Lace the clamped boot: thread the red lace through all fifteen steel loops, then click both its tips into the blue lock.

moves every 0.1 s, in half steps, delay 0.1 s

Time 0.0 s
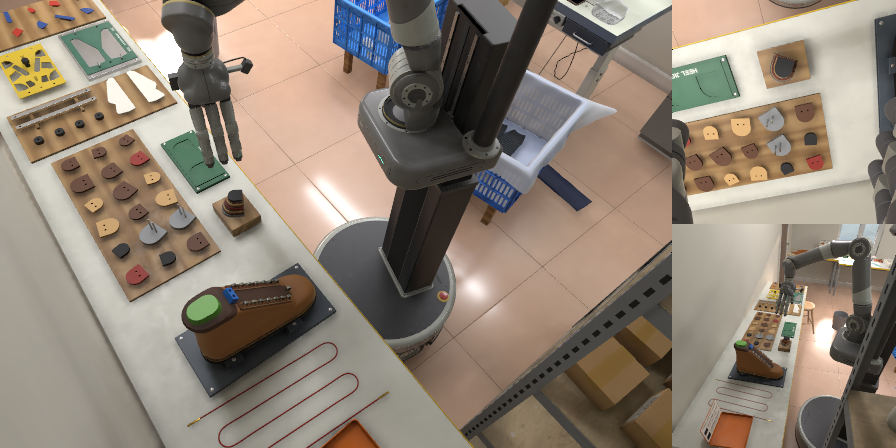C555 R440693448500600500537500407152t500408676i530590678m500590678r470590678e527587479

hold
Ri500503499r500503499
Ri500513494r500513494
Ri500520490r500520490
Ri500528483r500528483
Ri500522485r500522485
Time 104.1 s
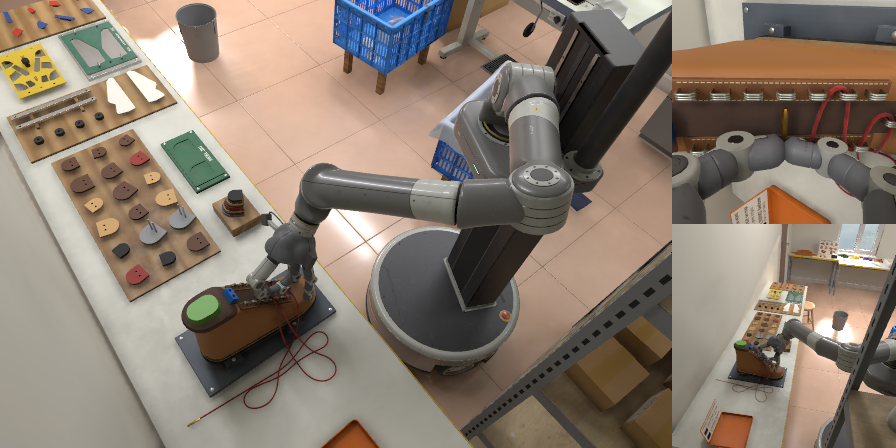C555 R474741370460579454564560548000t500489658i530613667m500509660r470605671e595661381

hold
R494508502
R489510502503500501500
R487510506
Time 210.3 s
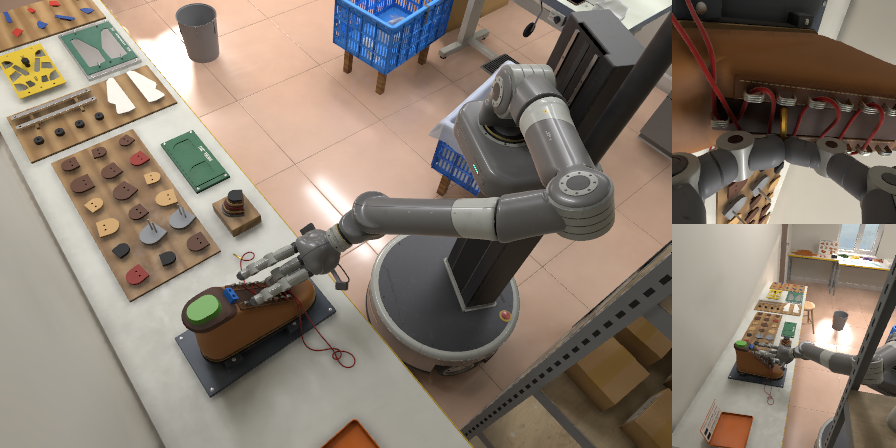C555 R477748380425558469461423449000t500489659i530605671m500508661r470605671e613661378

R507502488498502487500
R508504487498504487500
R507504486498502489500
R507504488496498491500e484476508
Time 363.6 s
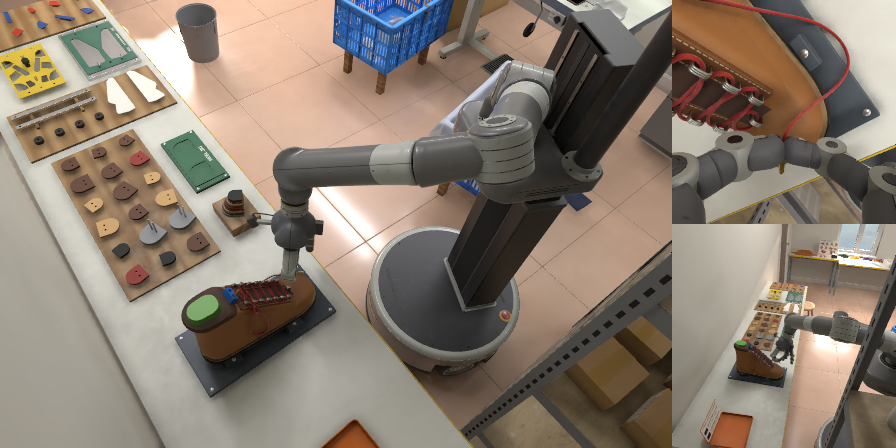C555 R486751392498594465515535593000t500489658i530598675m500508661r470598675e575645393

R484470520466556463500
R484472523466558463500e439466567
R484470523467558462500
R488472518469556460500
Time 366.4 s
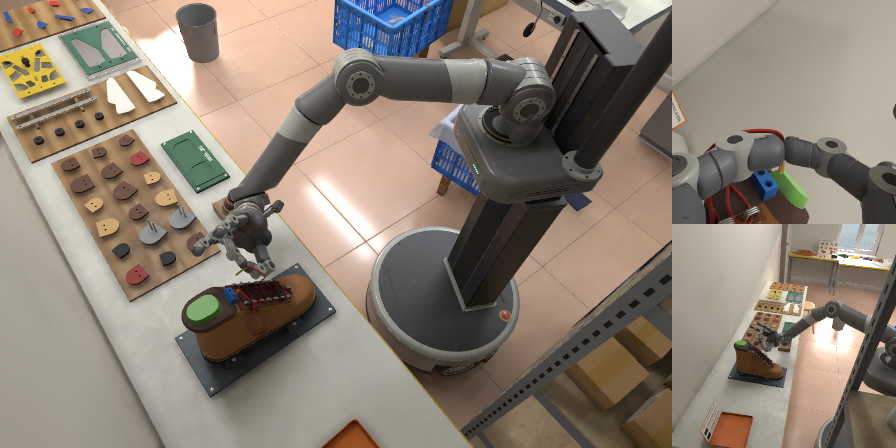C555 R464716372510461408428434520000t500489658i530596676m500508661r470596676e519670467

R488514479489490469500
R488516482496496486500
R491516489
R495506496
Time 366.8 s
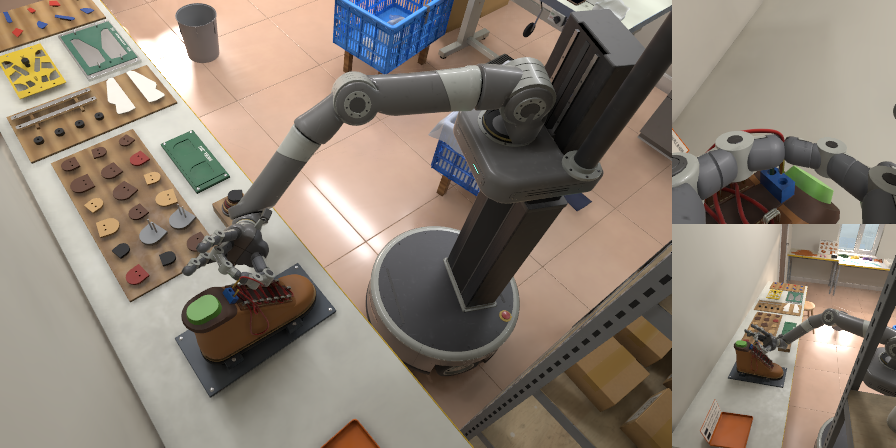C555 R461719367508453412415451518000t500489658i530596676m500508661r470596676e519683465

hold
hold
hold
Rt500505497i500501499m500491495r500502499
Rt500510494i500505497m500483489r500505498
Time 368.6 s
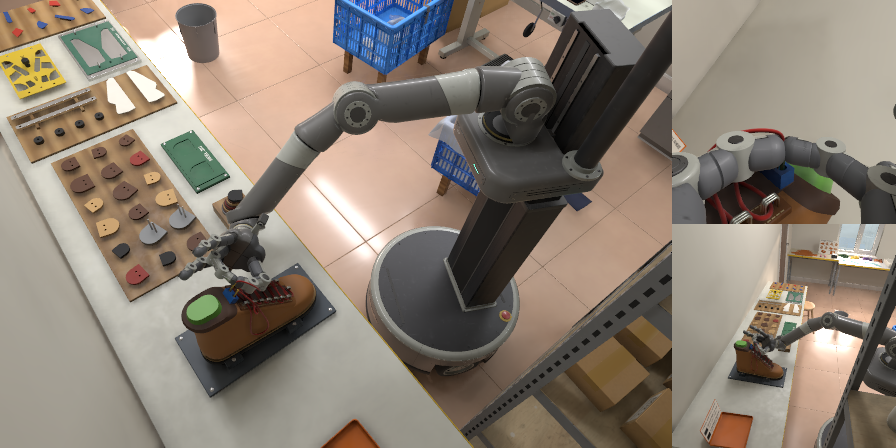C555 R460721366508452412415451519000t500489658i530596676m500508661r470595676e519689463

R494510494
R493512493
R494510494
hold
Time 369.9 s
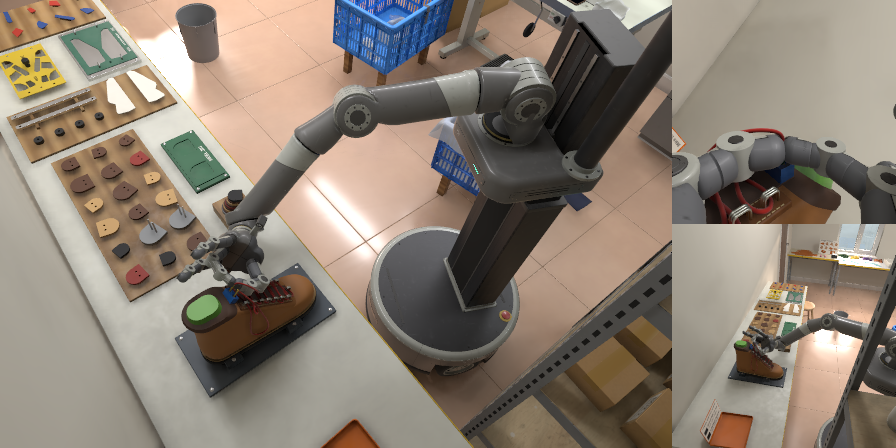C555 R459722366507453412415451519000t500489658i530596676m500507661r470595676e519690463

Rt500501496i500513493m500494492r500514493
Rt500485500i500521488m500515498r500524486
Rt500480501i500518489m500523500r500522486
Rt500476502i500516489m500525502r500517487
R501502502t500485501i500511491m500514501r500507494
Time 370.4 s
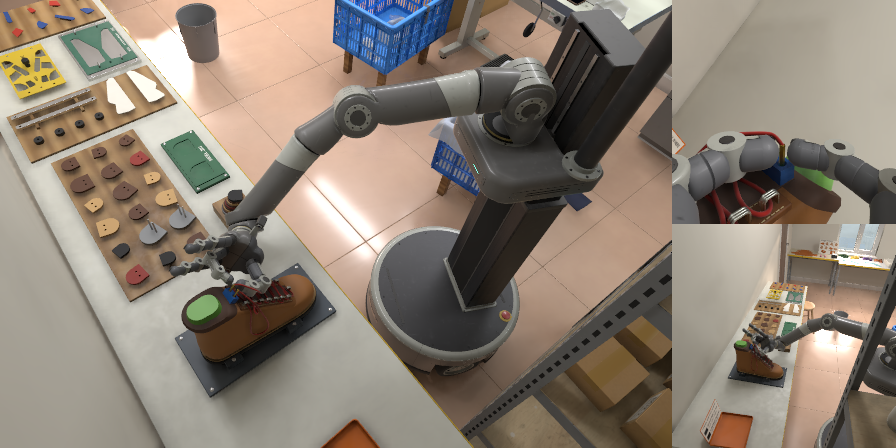C555 R459722366508452412415451519015t500480658i530614666m500518659r470616664e519690462

Rt500494500m500504500r500505496
hold
hold
Rr500502498
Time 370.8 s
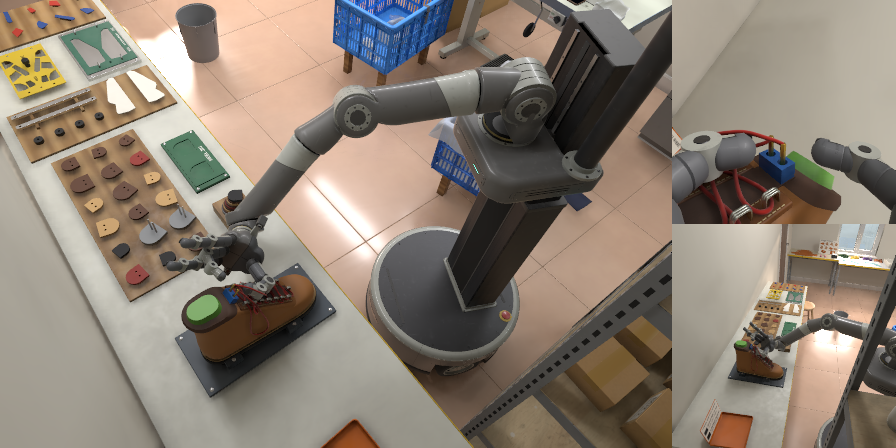C555 R459722366508452412415451519041t500467658i530624657m500531660r470624658e519690463

hold
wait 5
R501498504503502501500
R503498515509504499500
R508496526514508496500
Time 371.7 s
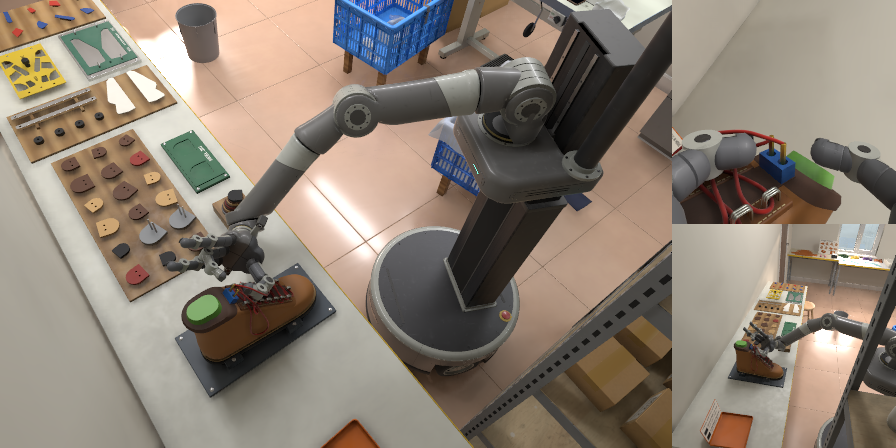C555 R459722366507453412415451519040t500467658i530625657m500531660r470623659e519689463

R513494537518510495500
R516490547521512496500
R517490556522512497500
R520492563521510496500
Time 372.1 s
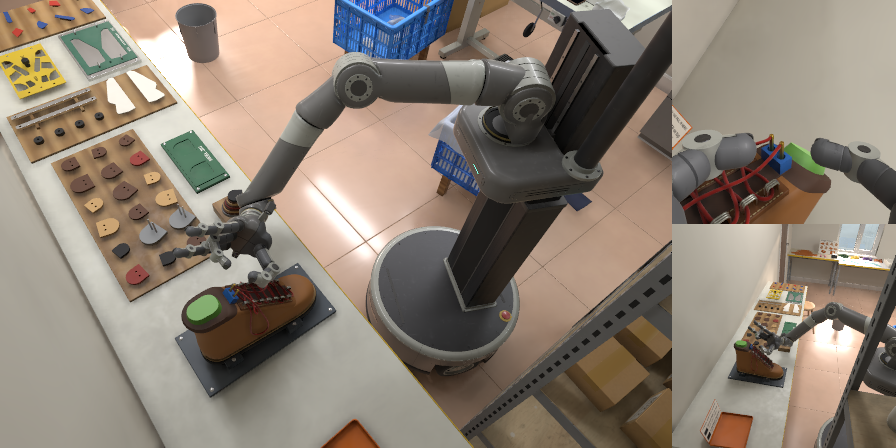C555 R461721374498465406415451520040t500467658i530625657m500531660r470623659e519671470

R520496566517508496500
R515498562513506498500e515444523
R512498552511504498500e513458516
R509498535506502498500
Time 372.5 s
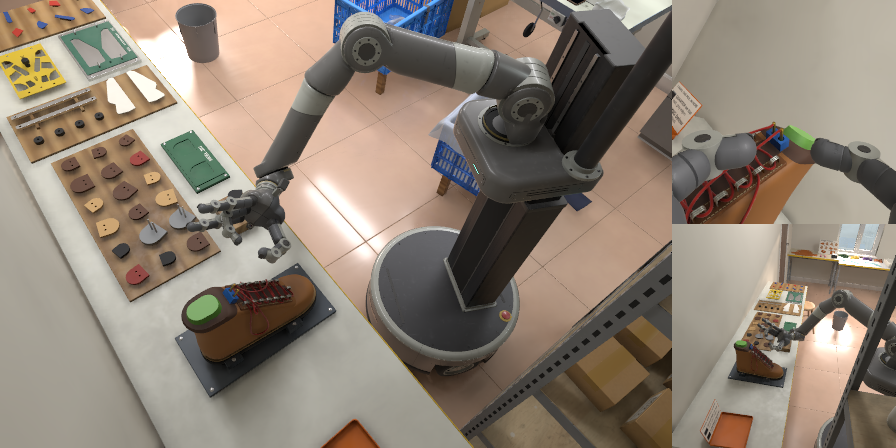C555 R465720388490478403415451520040t500467658i530625657m500531660r470623659e522654477

hold
hold
hold
hold
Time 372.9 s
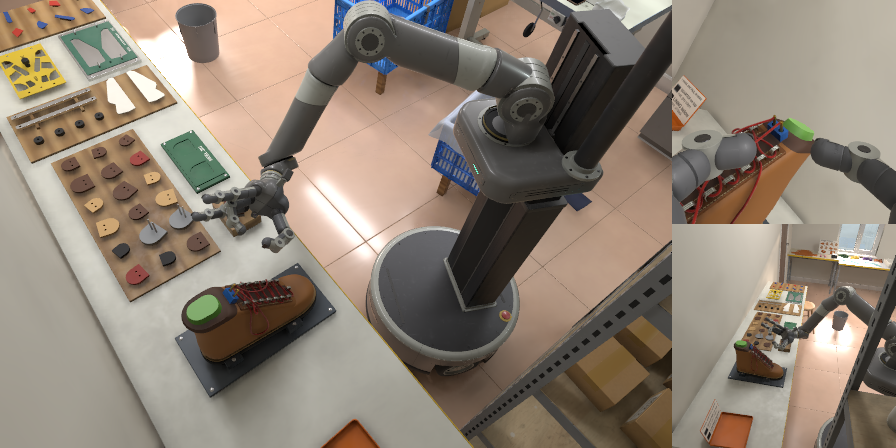C555 R466720392489480403415451520040t500467658i530625657m500531660r470623659e523650479

hold
hold
hold
hold
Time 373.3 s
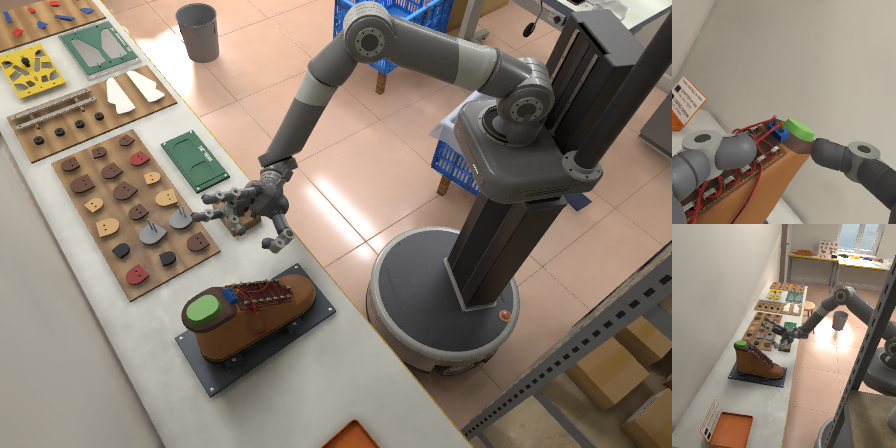C555 R466720392489480403415451519040t500467658i530625657m500531660r470623659e523650479

hold
hold
hold
hold
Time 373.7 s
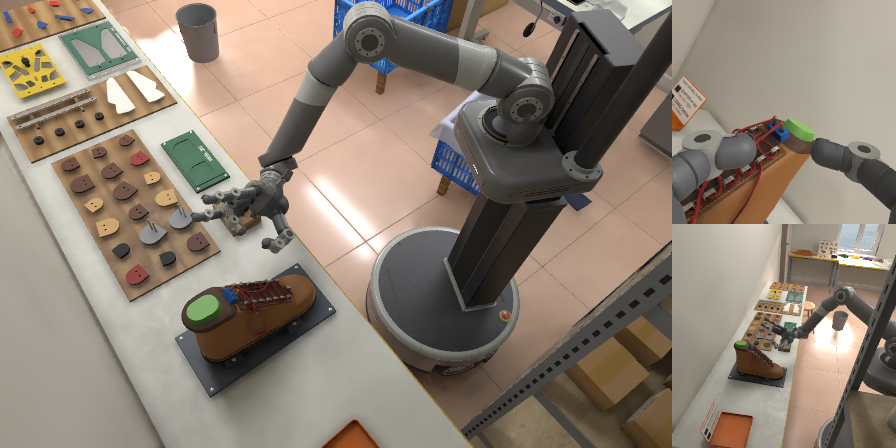C555 R466720392489480403415451519040t500467658i530625657m500531660r470623659e523650479

hold
hold
hold
hold
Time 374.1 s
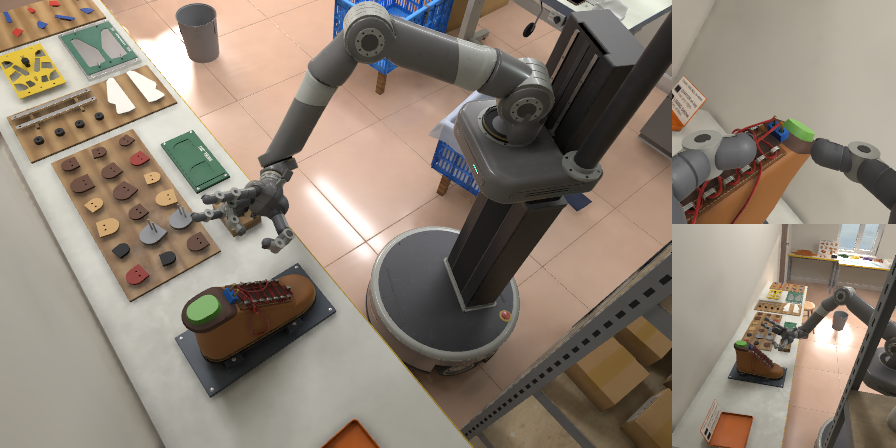C555 R466720392489480403415451519040t500467658i530625657m500531660r470623659e523650479

done
